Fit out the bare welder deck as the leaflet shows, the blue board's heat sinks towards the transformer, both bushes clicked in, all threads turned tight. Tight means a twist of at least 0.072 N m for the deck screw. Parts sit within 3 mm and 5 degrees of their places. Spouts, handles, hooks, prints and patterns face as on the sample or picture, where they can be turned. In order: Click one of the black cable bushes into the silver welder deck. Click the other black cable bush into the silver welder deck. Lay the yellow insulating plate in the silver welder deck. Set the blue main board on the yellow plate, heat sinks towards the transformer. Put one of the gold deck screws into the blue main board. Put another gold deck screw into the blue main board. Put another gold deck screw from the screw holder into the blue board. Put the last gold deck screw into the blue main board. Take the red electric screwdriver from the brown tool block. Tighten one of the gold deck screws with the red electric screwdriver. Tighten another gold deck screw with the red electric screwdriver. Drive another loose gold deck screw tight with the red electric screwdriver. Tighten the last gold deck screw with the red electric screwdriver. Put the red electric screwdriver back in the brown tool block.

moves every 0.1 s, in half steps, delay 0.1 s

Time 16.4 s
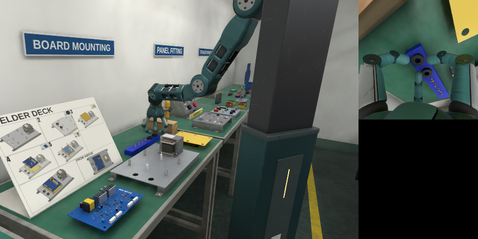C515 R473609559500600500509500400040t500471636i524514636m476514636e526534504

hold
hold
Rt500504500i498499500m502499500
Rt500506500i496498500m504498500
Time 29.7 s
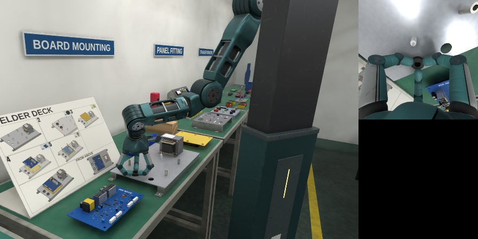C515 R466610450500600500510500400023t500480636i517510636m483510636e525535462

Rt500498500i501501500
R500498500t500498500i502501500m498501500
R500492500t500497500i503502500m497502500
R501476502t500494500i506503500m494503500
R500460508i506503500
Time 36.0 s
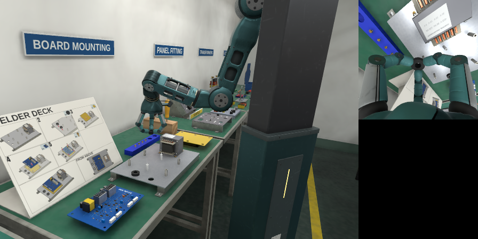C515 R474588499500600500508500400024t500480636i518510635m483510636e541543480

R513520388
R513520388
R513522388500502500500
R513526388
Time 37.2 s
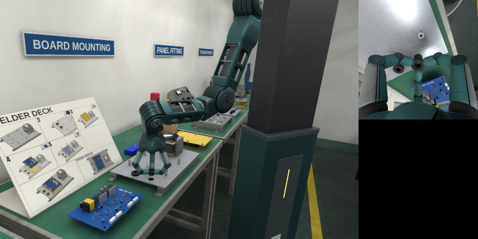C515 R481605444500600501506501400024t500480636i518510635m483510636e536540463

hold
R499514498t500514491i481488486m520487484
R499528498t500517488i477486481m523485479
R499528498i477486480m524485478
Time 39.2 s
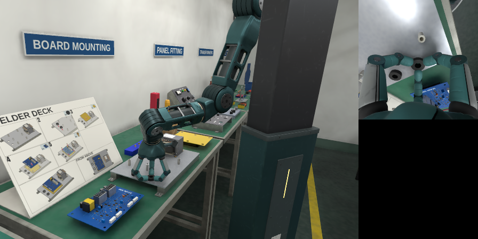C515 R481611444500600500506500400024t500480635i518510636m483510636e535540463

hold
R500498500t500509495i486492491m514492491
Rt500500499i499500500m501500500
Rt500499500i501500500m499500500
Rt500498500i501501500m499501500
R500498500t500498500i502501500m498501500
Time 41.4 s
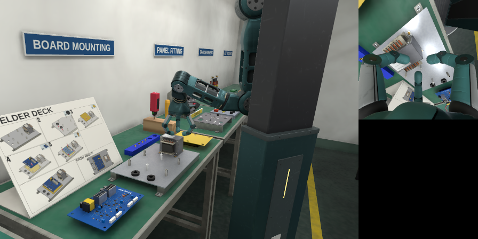C515 R504587501501600498503498400040t500471636i524514637m476514636e567544479

R542504607
R542508607502502499500
R542510608
R542514608
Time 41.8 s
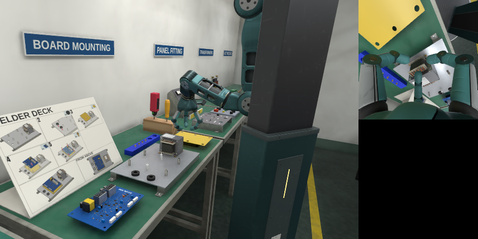C515 R513588523502600498501498400040t500471636i524514637m476514636e569544474

R542518607504502499500
R539528603
R536536594502502499500
R526542565
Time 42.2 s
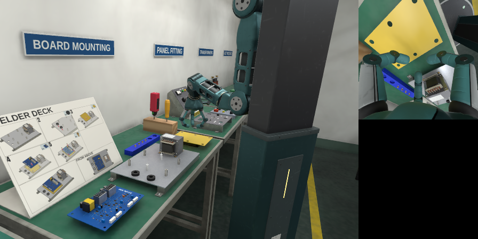C515 R522593545502600498500498400040t500471636i524514637m476514636e562545476

R513542536
R505528515
hold
hold
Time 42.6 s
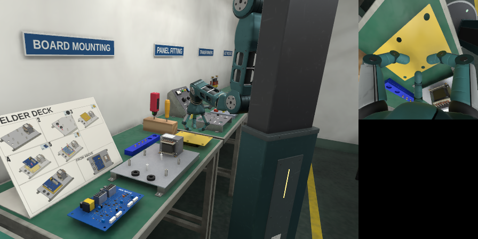C515 R525600552502600499500499400040t500471636i524514637m476514636e559545480

hold
Rt500497502i503502502m497502502
Rt500478510i519511511m481511511
Rt500449510i544526512m456526512
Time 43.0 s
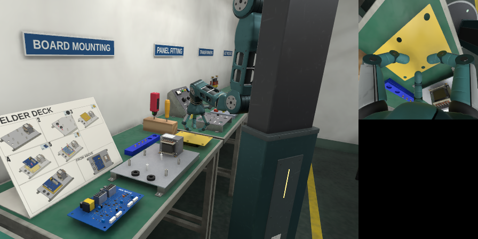C515 R525600552502600499500499400045t500469638i526515638m474515638e559545480

Rt500436499i557533501m443533501
Rt500448489i549528489m451528489
Rt500472489i529517487m471517487
Rt500488493
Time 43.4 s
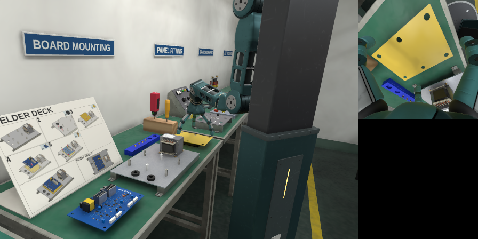C515 R525600552502600499500499400148t500399639i587550642m413550642e559545479

hold
Rt500498499
R500508500t500504505i495497503m505497503
R500522500
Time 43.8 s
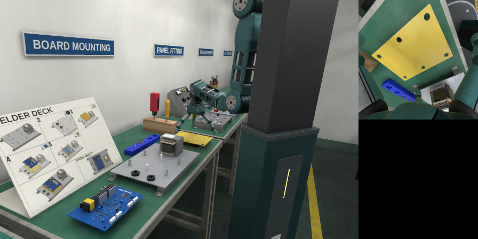C515 R525600552502600499500499400148t500392635i594554637m406554638e559545479

R502536499499500498500t500505504i495497503m505497503
R502544499t500506504i495497503m504497503
R500542500t500501500i499500500m501500500
R500534500t500508504i489494506m511494506
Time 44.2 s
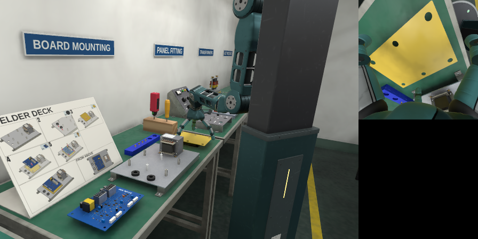C515 R525608552503600498500498400148t500399642i587550641m412551642e559545480

R500520500t500500501i499499502m502499502
R500508500t500503502i495497504m506497504
Rt500513506i482490508m518489508
Rt500500501i502501499m498501499
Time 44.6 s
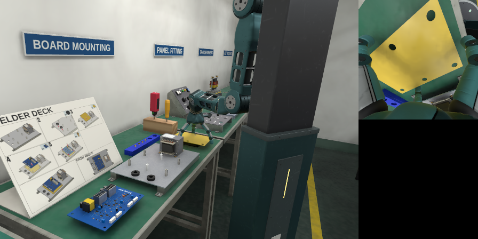C515 R525612552503600499500499400148t500403644i582547646m419547646e559545480

Rt500495498m492504496
Rt500493496i511506494m488507493
Rt500501501i501501500m498501499
Rt500508505i496498503m504498503
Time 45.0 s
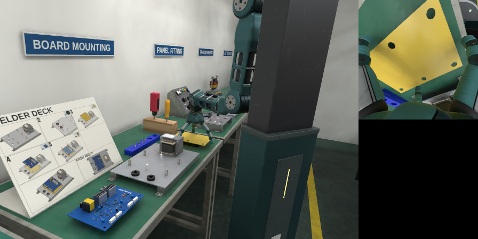C515 R525612552503600499500499400148t500401643i585549644m415549643e559545480

Rt500508506i495497504m508495507
Ri495497503m504498503
Rt500498498i495497503m505497503
Rt500501499
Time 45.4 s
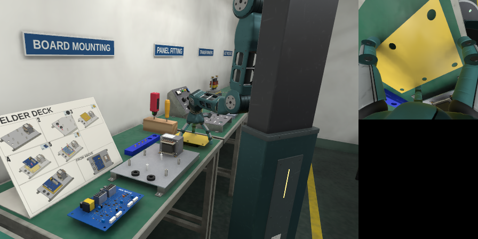C515 R525612552503600499500499400148t500409649i580546648m421546648e559545480

Rt500507502i490494504m511494504
Rt500514505i484491506m518490506
Rt500514506i483490506m519489507
Rt500512504i488493504m514492505
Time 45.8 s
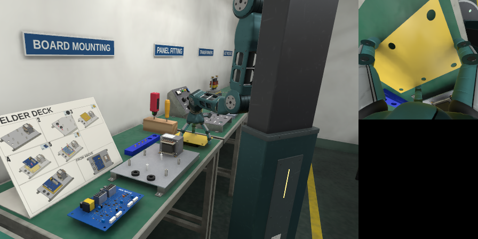C515 R525612552503600499500499400148t500410648i573542651m426543650e559545480

Rt500508503i497498501m507495503
Rt500505502i502501499m503497502
Rt500503502i505502498m501498501
Ri505502498m500498500
Rt500508503i495497502m506494503
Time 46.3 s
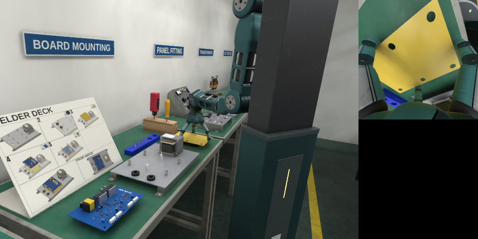C515 R525611552503600499500499400148t500409649i574543650m424544650e559545480

Rt500513504i486492505m514490505
Rt500514504i484491505m517488506
Rt500520507i482490506m523485508
Ri484491505m522485508
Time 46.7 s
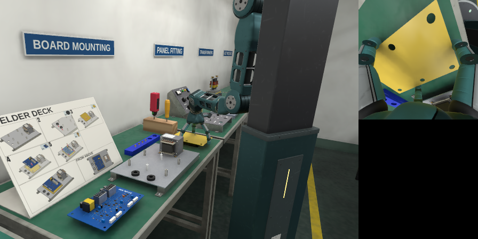C515 R526612552503600499500499400148t500411649i570540652m425543650e559545480

R498500501t500519507i486492505m522485508
R498498501m521484507
R498494501m521484507
R498480501m521484507
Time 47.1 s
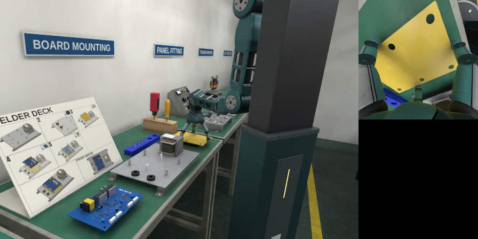C515 R525611552503600499500499400148t500410650i569540654m425543651e559545480

R498460499t499519506i488492503m521484507
R495436489t499519505i491494502m521483506
R491416476t500512502i488493501m514492501
R479412458t500508501i489494501m509495500
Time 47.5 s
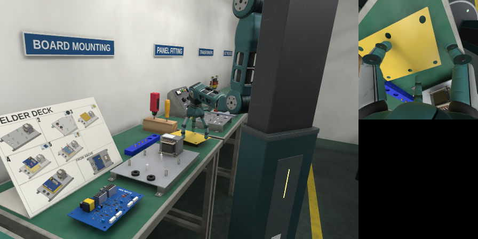C515 R524601551503600499500499400114t500430656i557533657m447531657e559545479

R470420440t500489496i513508495m485509495
R473448445t500491496i515508495m484509495
R488480472
Rt500500499
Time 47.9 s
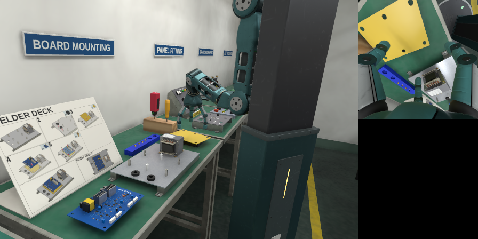C515 R519587540503600499500499400129t500425653i563536654m438536654e562545477

hold
R500500500500500500500
R501502502t500499500
R502508514500506500500t500494500i505503500m494503500
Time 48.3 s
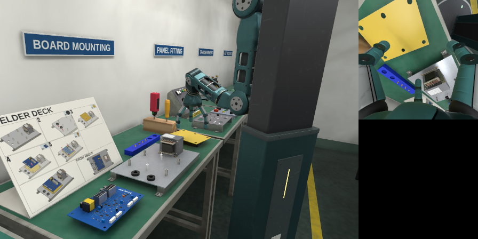C515 R520587540503600499500499400132t500426653i565537653m436537652e562545477

R504514528498512501500t500489499i510506499m490506499
R504516536498514501500t500485496i513508496m486508496
R504520536499514502500t500484492i514508492m486508492
R502522535499514502500t500483490i513508490m487508490
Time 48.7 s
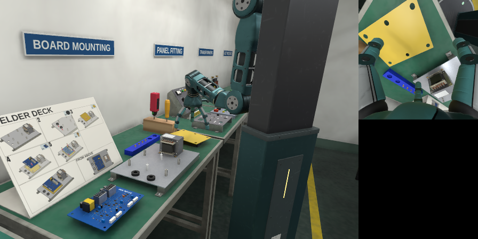C515 R520590546502600498492498400148t500411650i576544650m423544650e559545479

R503522532500514500500m491505493
R503522530500514500500t500495496
R505526530501512502500t500500499
R504530528501510502500
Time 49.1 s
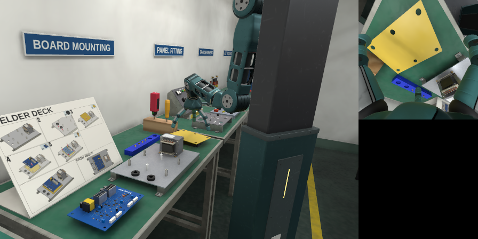C515 R521595553501600496481497402148t500398641i587550642m413550642e556545484

R503532524500510500500
R503532516
R502530508500504500500
R501518504
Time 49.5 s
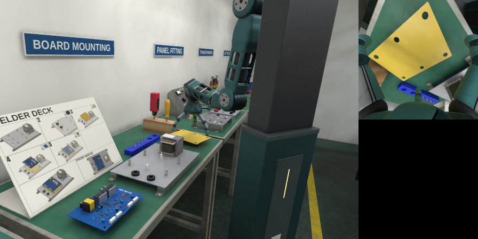C515 R522602557501600496476496403148t500399641i587551641m413550642e554544487

hold
hold
R500504500t500501501
R498522499t500502501i498499501m502499501
R498538499501500502500t500506503i494496504m507496504
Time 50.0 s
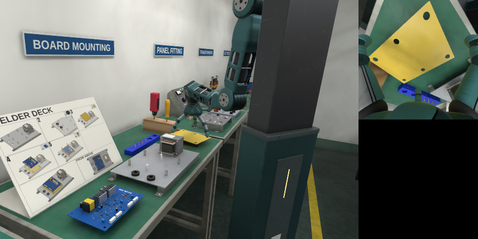C515 R522603558500600496475496403148t500399641i587551641m413550642e554544488

R498540501t500501501i499500501m502499501
R500534500t500504502i495497503m505497503
R500520500t500498499i502501499m497502498
hold
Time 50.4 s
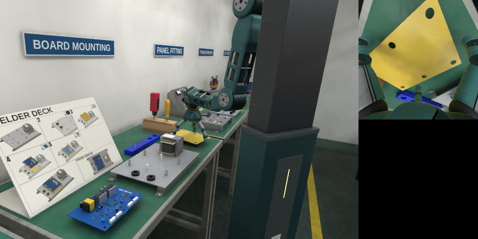C515 R521611558499600496475496403148t500402644i584549644m417548644e553544488

Rm496502498
hold
Rt500502502i499499501m501500501
Rt500508506i494496505m506496505
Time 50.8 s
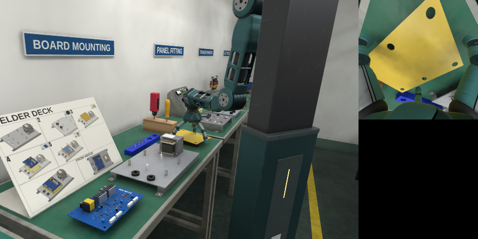C515 R521612557499600496475496403148t500401643i586549643m414550642e553544488

Rt500505504i496498504m505497504
Rt500503502i496498503m505497503
Ri499499501m501500501
Rt500503502i495497503m503498502
Rt500503502i496498503m502499502
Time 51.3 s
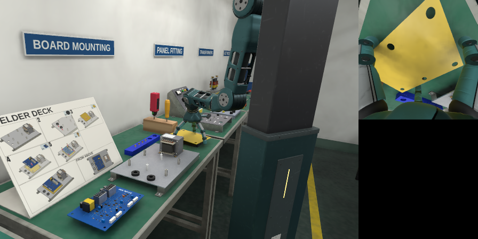C515 R521612557499600496475496403148t500407647i581547647m419547647e553544488

Rt500504502m503498502
Rt500501500i499500500m501500500
Rt500504501i495497502m505497502
Rt500507503i489494504m511494505
Rt500509503i488493504m512493505
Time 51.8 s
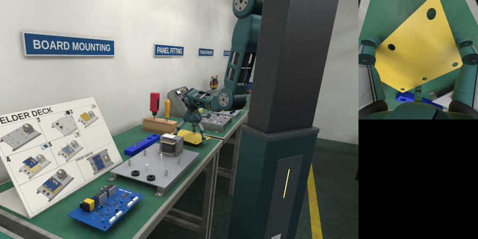C515 R521612557499600496475496403148t500410649i577544650m422545648e553544488

Rt500510503i489494504m512493505
Rt500507502i495497502m507496503
Rt500504502i499500501m504497502
Rt500502502i502501500m502498502
Rt500502501i503501499m501499501
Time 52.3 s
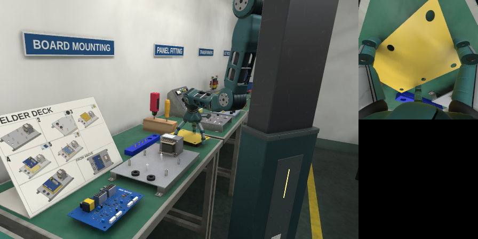C515 R521612557499600496475496403148t500411649i573542651m423544649e553544488

Rt500504502i501500500m502497502
Rt500507503i493496503m508494504
Rt500510503i489493504m512492505
Rm512492505
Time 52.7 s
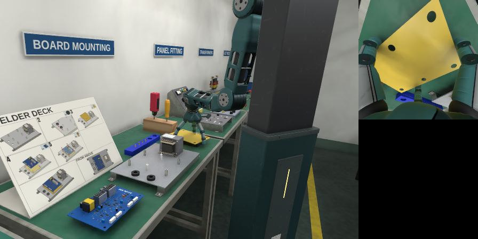C515 R521612557499600496475496403148t500411650i574543651m422545649e553544488

R500500500m512492505
R501496502m512492504
R501494502i494497502m512492504
Rm511492504
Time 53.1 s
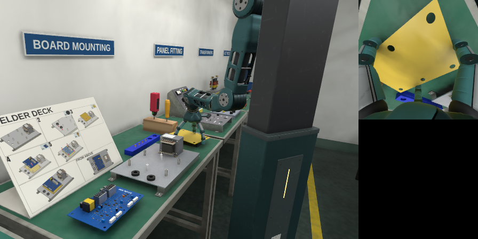C515 R521612557499600496475496403148t500412649i571541652m424544650e554544488

Rt499509504m509492504
Rt499509504m509492504
Rt499510504m509492504
Rt499511504m509492504
R500496500t499510503m509492504
R500490500t499510503m508491504
R499486498t499510503i496497502m508491504
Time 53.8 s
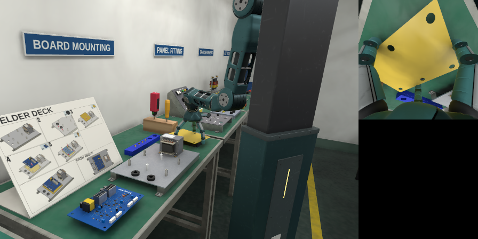C515 R521611558499600496475496403148t500411650i570541652m424544649e553544488

R499486498t499510504i496497502m508491505
R500490500t499510504i496497502m509490505
Rt499510503i496497501m509490504
Rt499510503i496497501m509490504
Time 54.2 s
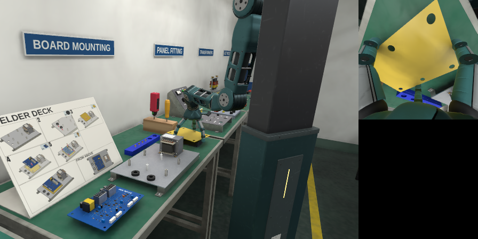C515 R521608557499600496475496403148t500412650i571541653m423544650e554544488

Rt499509503i496497501m509490504
R500496500t499509503m509489504
R500478500t499509503m509489504
R499458498t499509503i497497501m509489504
R495440489t499510503m509489504
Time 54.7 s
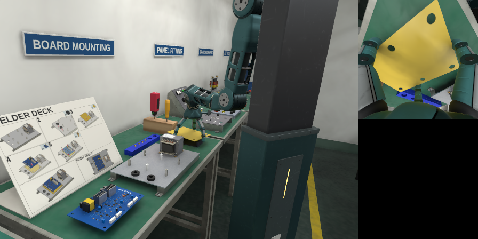C515 R521607557499600496475496403148t500412649i570541652m424544649e554544488

R492436479500498500500t499510503i497497501m509489504
R493458483t499510504i497497502m509489505
R497484490t498510504i497497502m509489505
R499498498t498510504i497497502m509489505
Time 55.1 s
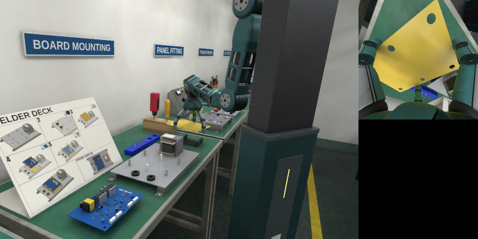C515 R520595555499600497476497403148t500412649i571541652m424544649e554544486

Rt498510503i497498501m509488504
Rt498510503m509488504
Rt498510503m509488504
R497490490t498510504i498498501m508489505
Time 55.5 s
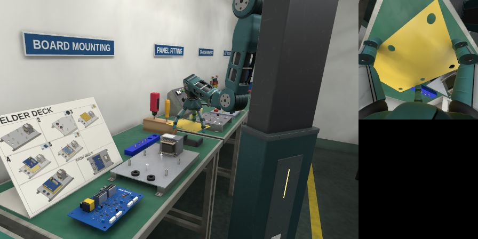C515 R520595554500600496476496403148t500412650i571541652m424544649e554544486

R491476476500496500500t498510504i498498501m508489505
R481462451500494500500t498510504i498498501m509488505
R470454427498492501500t498510504i498498501m510488505
R463460409498490501500t498509503i498498501m509488504
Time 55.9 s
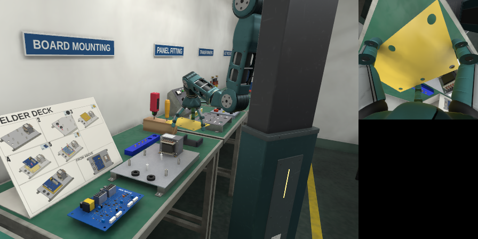C515 R518591549500600497478497402148t500412650i571541652m423544649e556545484

R457476398500488500500t498510503i498498501m509488504
R456490392498488501500t498510503i498498501m508489504
R454498393498490501500t498510503i498498501m508489504
R454500393498490501500t498509503i498498501m509488505
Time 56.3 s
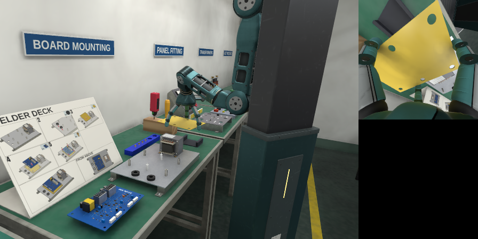C515 R509585528500600497486497401148t500412650i571541652m423544649e560545479

R454502393498490501500t498509503i498498501m509488505
R454502393498488501500t498509503i498498501m509488505
R454500393496488501500t498509503m509488505
R453500391497490503500t498509503m510488505
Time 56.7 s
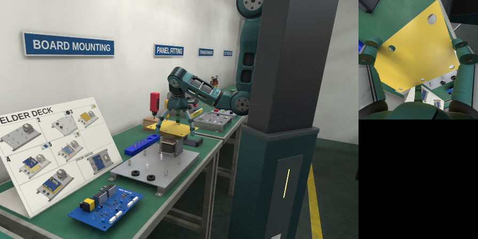C515 R500585506500600497494497400148t500413650i571541652m423544649e561545479

R453500391499490502500t498509503m510488505
R457500398499488502500t498509503m509488505
R463502409498488507500t498509503m509488505
R470510426t498509503m509488505
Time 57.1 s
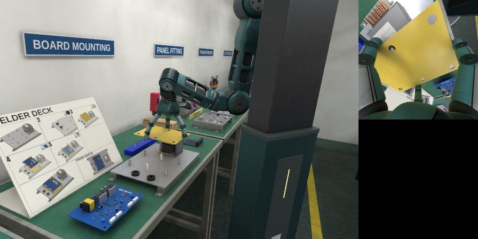C515 R490585483499600497502497400148t500413650i571541652m423544649e554545478

R476522447498498501500t498509503m510488505
R484538467497502497500t498509503m510488505
R491554484497504497500t498509503m510488505
R496558495499504496500t498509503m510488505
